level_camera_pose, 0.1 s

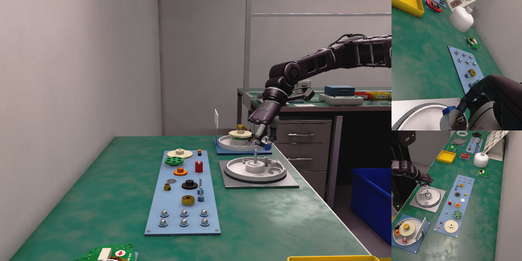R 178 242 797, -1 100 -1, -70 -2 -72, 13, tips 14 21 91, 14 56 92, 5 38 53, -9 35 47, -18 35 43. Base. Camera 332, 0 24 97, 100 1 0
R544561449499600499430498428013t500500500i500500500m500500500r500500500l500500500 B500500500

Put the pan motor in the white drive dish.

R551567452500600499431499428000t500504498i501493497
